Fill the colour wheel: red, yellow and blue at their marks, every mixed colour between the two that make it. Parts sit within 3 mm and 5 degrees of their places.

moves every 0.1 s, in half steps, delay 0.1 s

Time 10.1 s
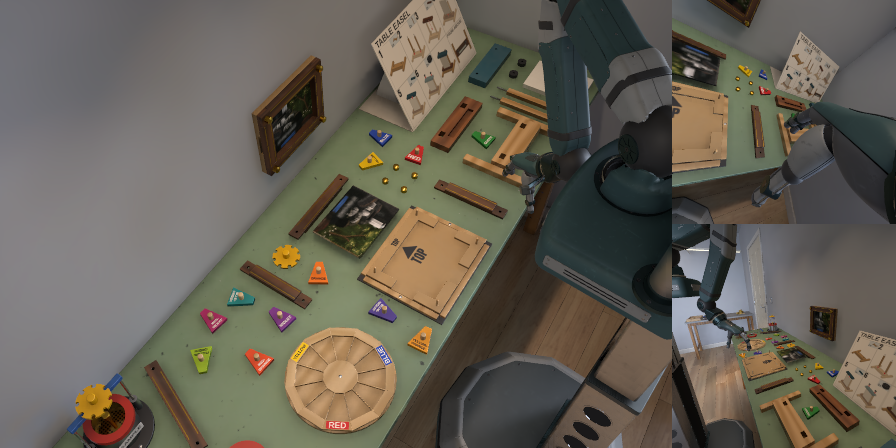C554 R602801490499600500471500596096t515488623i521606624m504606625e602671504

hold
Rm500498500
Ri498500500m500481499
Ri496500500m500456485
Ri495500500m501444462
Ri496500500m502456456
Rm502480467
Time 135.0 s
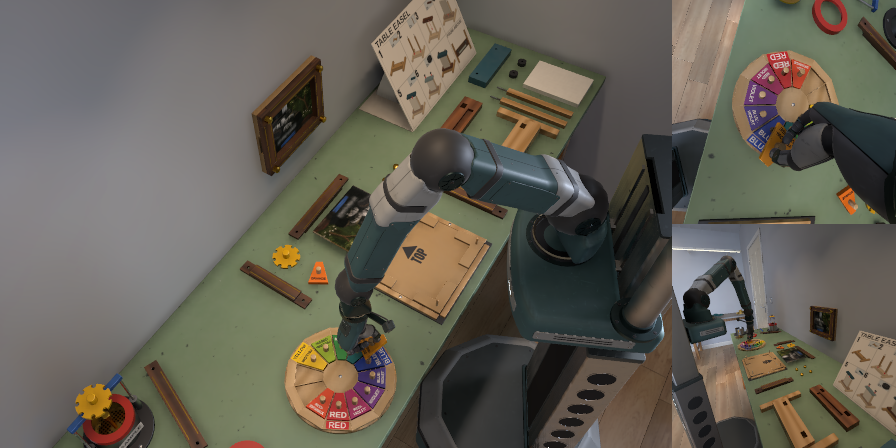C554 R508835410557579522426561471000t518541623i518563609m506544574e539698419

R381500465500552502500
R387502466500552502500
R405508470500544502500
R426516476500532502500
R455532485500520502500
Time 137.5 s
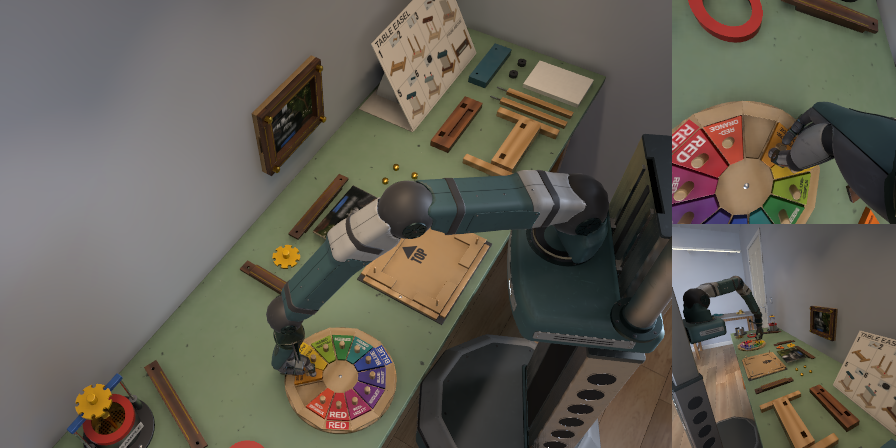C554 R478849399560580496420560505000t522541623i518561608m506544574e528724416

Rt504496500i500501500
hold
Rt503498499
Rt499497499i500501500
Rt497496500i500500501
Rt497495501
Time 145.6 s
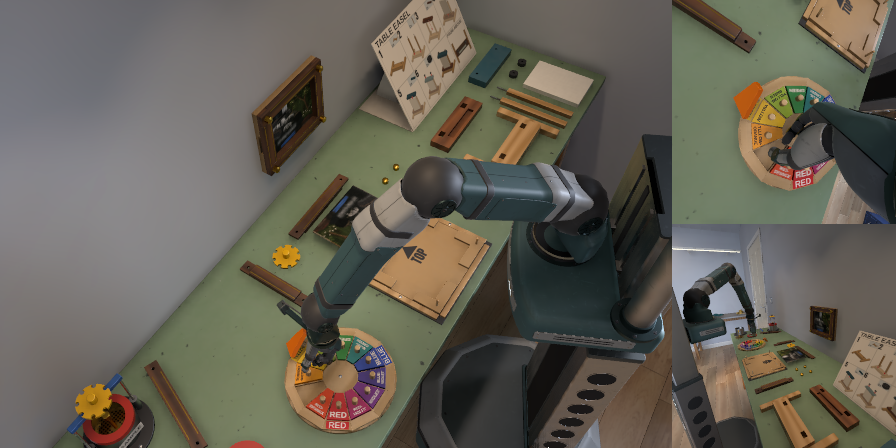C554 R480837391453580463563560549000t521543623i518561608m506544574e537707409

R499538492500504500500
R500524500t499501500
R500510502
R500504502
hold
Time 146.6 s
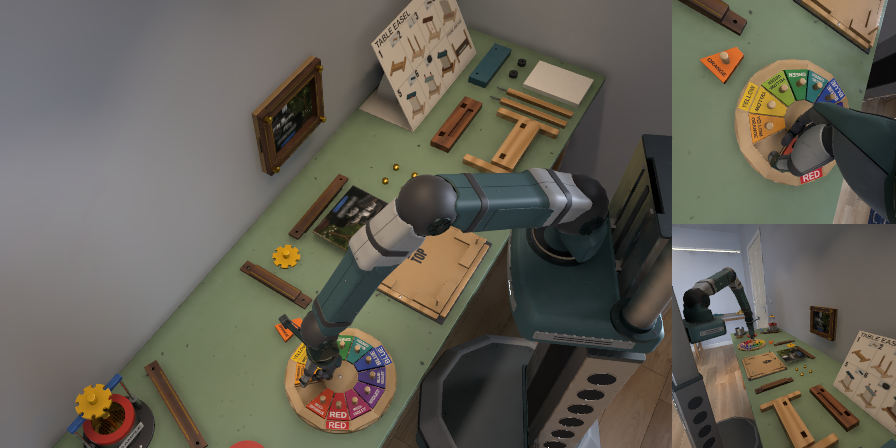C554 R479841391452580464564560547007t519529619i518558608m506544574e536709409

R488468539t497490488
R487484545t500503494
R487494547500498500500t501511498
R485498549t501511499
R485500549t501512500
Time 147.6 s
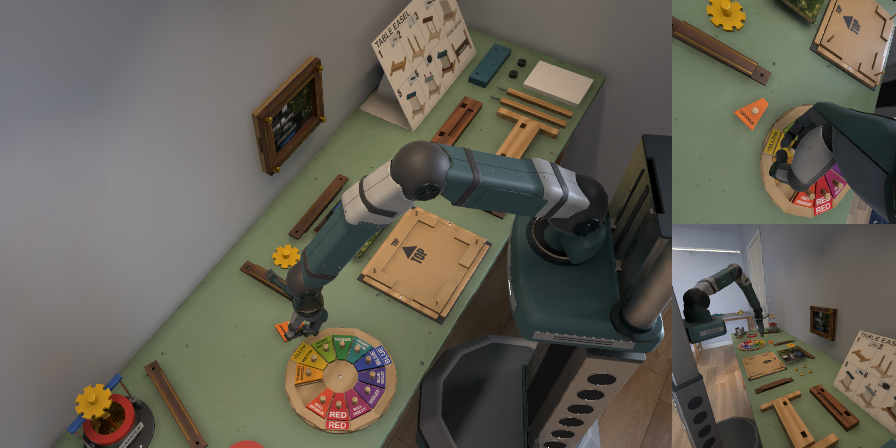C554 R471836416453580463563560550000t517534606i519556607m506543574e533707425

R487500547t501503498i501497498m500500499
R485500547500498500500t500502500i500501500m499500500
R485502545t500501500m499500500
R488508541m500500501
R491520529
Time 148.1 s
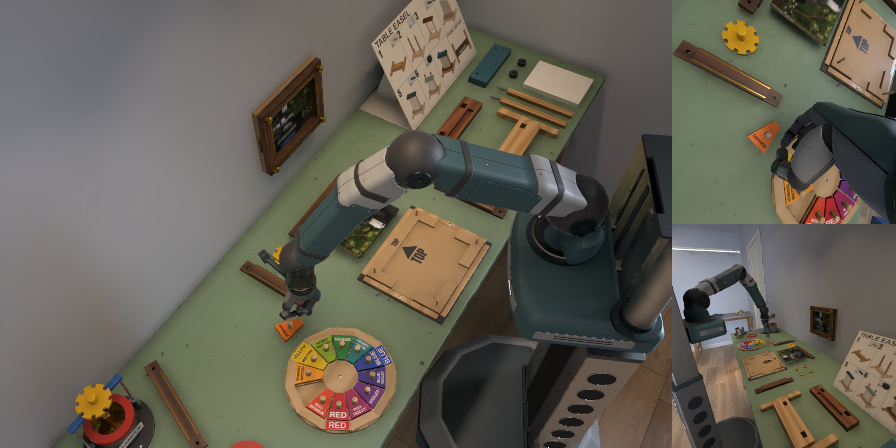C554 R468837427454580462562560551000t518537606i519557607m506544574e532708431

R494530517
R497528508
R500520502
hold
hold
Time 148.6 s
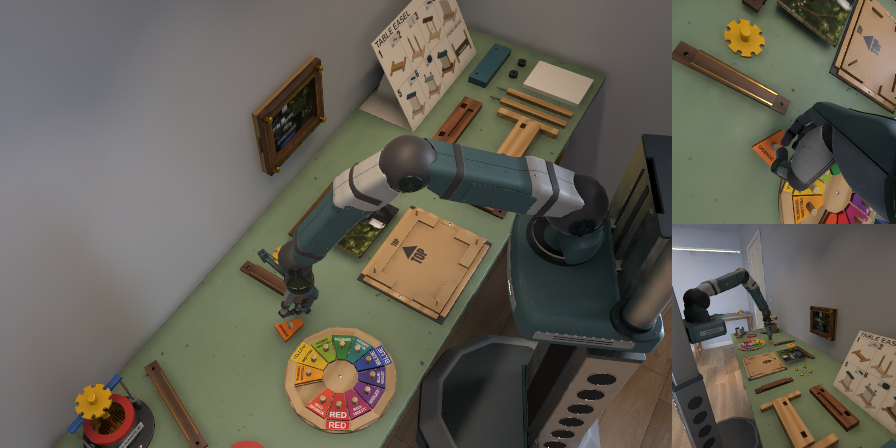C554 R466843431454580462562560550000t518537606i519557608m506543575e529714434

hold
Rt501504507
hold
Rt501503507
Rt499495507
Rt498493507
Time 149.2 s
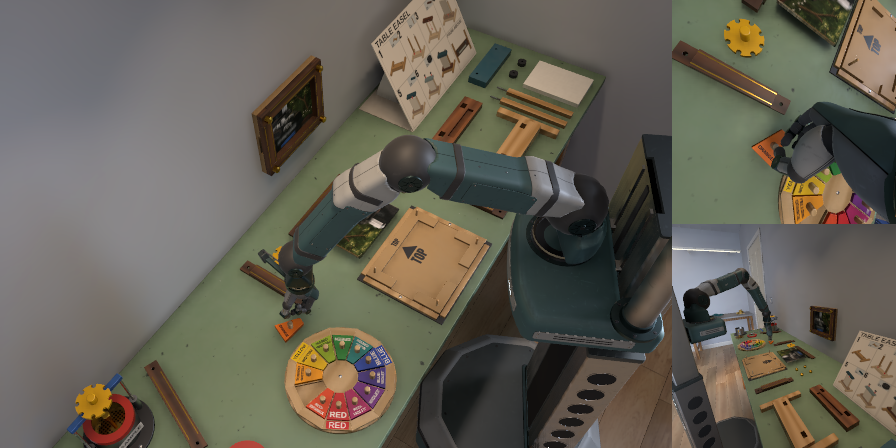C554 R466843431453580462562560550000t519540614i519557608m506543575e530714434

Rt498493506
Rt499495504
Rt499496503
hold
Rt499498502
Rt500498501
Rt500498501
R500502500t501500500
R500510498
R500518498
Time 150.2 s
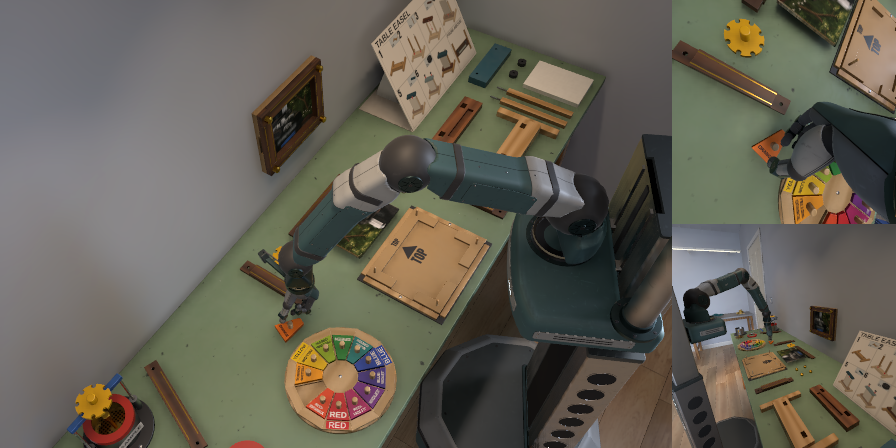C554 R466843431453580462562560550007t516529623i519557608m506543575e529714433

R500526498t501500500
R500530498
R500528500
R500520500
R502510500t501500500
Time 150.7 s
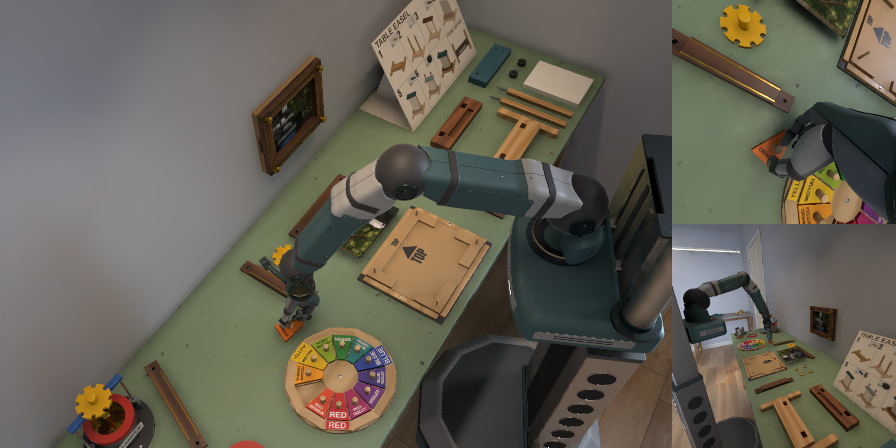C554 R467850430454580462562560550006t517529623i519557608m506543575e527720433

R500502500
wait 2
Rt500495500
Rt500506500
Rt501508499
Rt501508499
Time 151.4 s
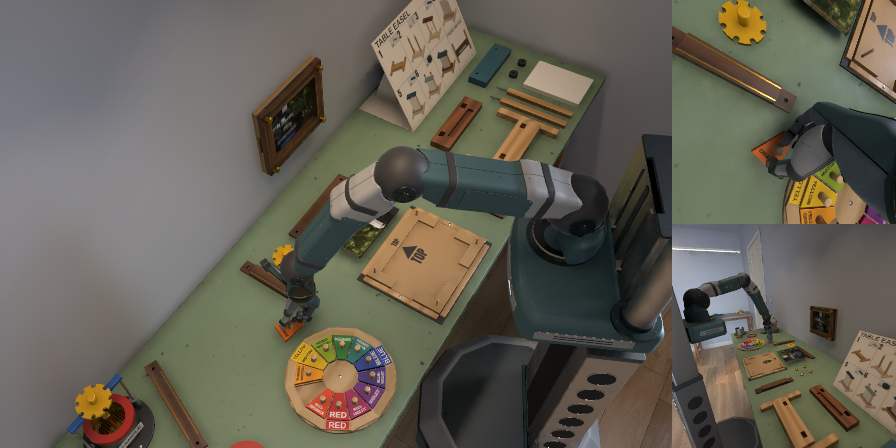C554 R467851430453580462562560550006t518529623i519557608m506543575e527720433

Rt501508499
Rt502509498
hold
Rt502507498
Rt501505498i500499500
Rt501505499
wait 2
R500492500
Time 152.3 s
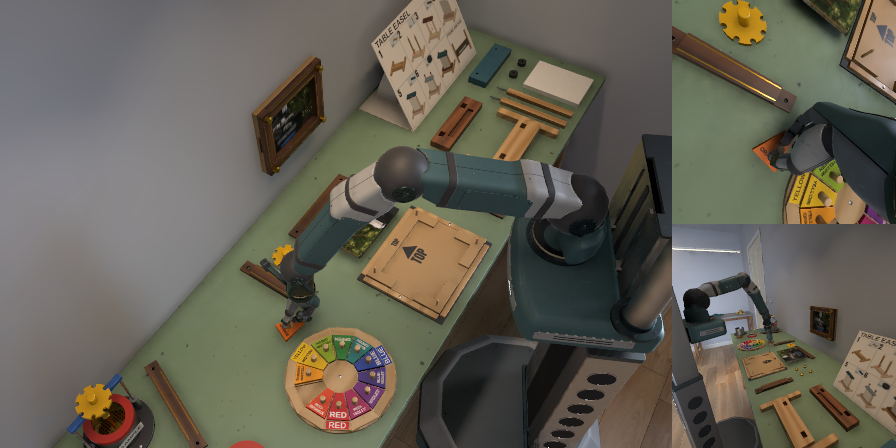C554 R467851430453580462562560550000t520537623i519558608m506543575e527720433

R500480500
R500456498
R505438492
R509436471
R516450447
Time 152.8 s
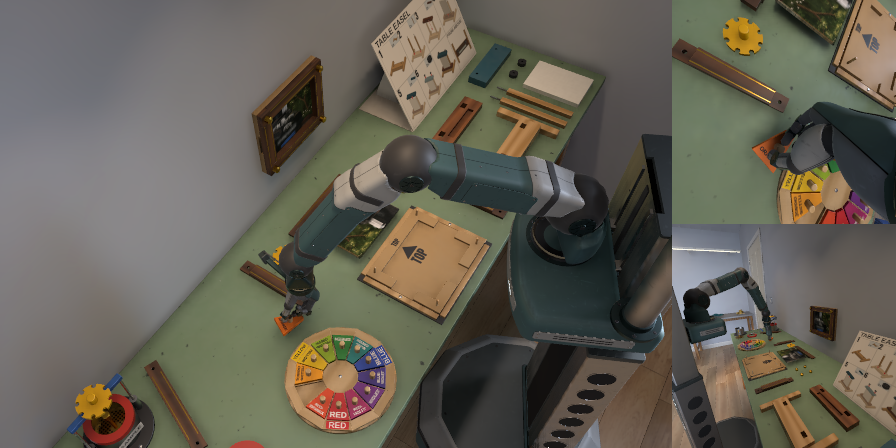C554 R467840429453580462562560550000t520537623i519559608m506543575e530713433

R525472418500502500500
R533490395500504500500
R536498385500504500500
R536500387500504500500
R530506405
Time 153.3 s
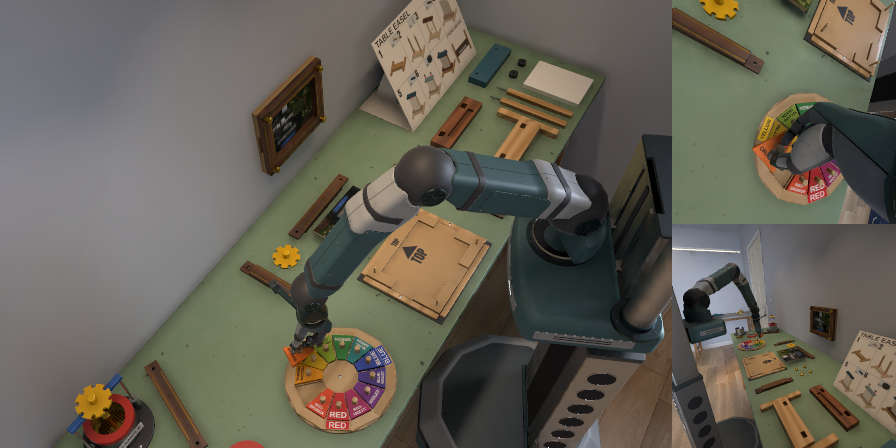C554 R476835400452580464563560548000t520537623i519559608m506543575e536705416

R522516426500502500500
R513532455
R506544481
R503536494
R502522500
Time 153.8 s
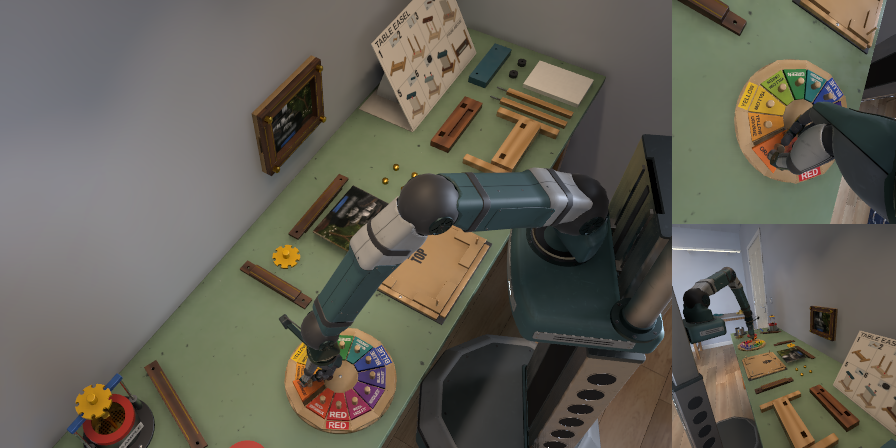C554 R479843389452580464564560548000t520537623i519559608m506543575e536709408

hold
R500502502
hold
hold
R502506500500502500500
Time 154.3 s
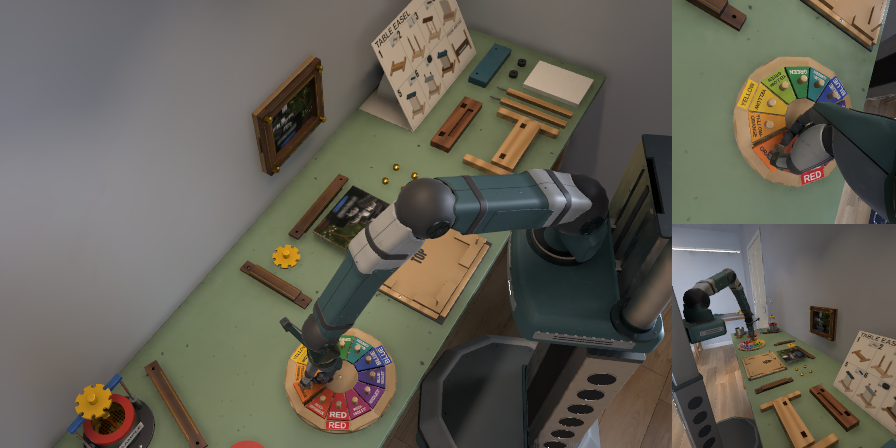C554 R479844389451580464564560548000t520537623i519559608m506543575e535712408

R504510502
R502512502
R500510500
R502508500
R502508500
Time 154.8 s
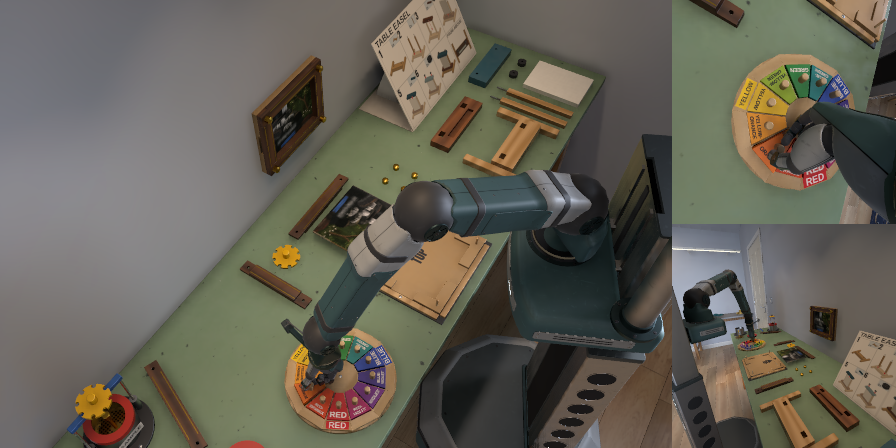C554 R480847389451580464564560547000t520537623i519559608m506543575e534713408

R502508502
R500506500
R500504500
R500504500
hold
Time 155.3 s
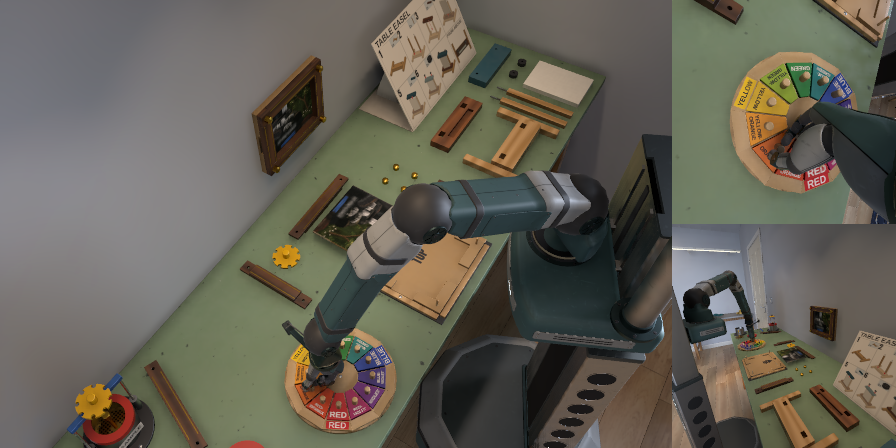C554 R480849389451580464564560547000t521537623i519558608m506543575e534715407

hold
Rt500495501
Rt500496501
Rt500497500
R498500500t500498500
hold
Rt499499500
Rt499500500
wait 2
R500492500t499496495i498515500
R500480500t498490487
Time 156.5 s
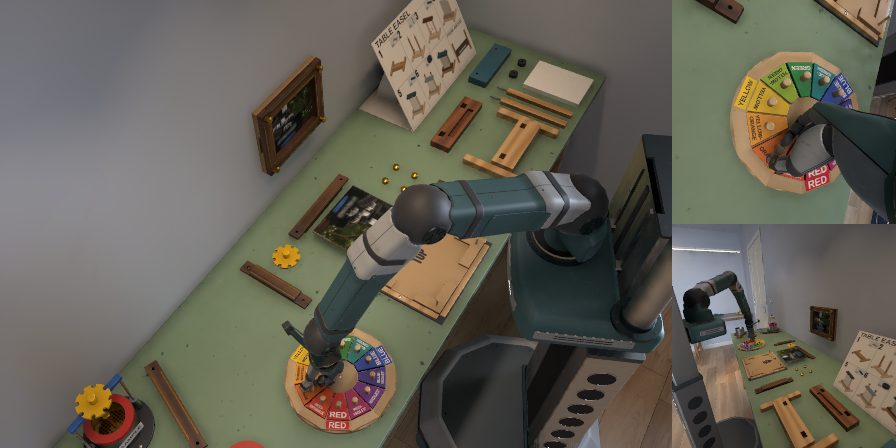C554 R480848389451580464564560547004t520532623i518559608m506543575e534714407

R502454498t497487484i498515500
R509430495500498498500t497489487
R522414482500488498500
R540410468500478500500
R562416450500466500500
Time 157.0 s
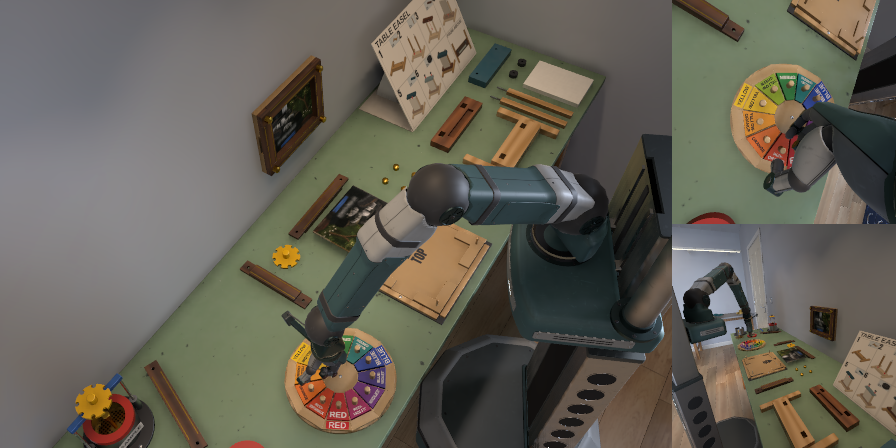C554 R485830385454580460560560552024t517519606i517574608m506543575e542699408

R575430439500458500500
R571456441500458500500
R560480450500464498500
R540494468500478498500
R520498484500488500500
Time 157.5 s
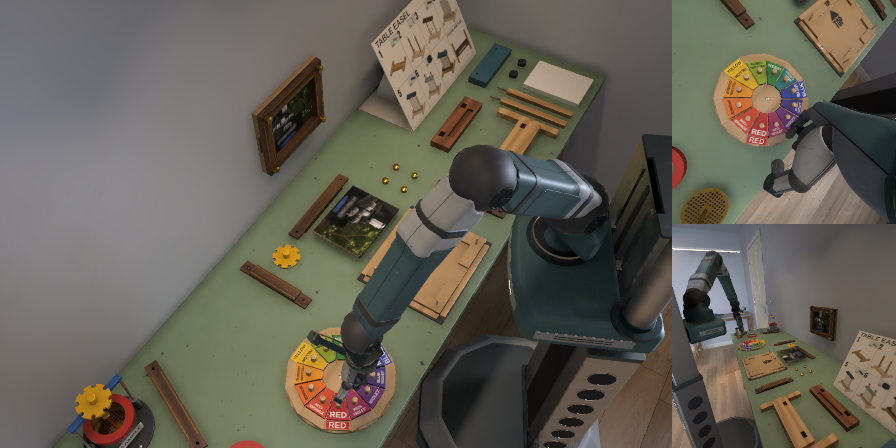C554 R501819372469580448541560569025t517519606i517574608m506543575e553688403

R507498495
hold
hold
hold
hold
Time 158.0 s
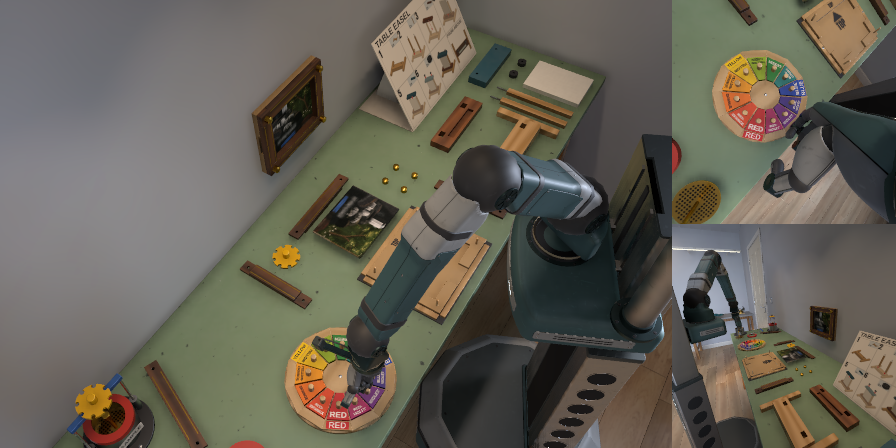C554 R503819371471580447539560570025t517519606i517574608m506543575e555687402

hold
hold
hold
hold
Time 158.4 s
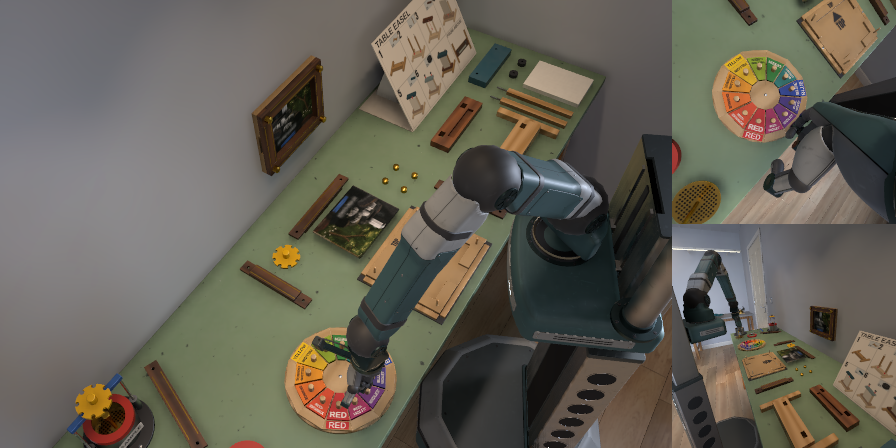C554 R503819371471580447539560570025t517519606i517574608m506543575e555687402

R500500500
done
